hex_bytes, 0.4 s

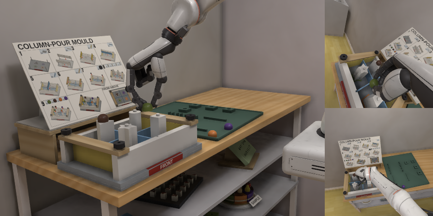R -55 235 1075, 1 100 -1, -100 1 9, 15, tips 21 46 176, 34 88 178, 8 79 178, -14 60 80, -31 59 72. Base. Camera 426, -1 23 97, 100 4 0

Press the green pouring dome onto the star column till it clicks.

A78A0A87480A7F5862FF18008008007F97F47FC800800800800800800800800800800800800
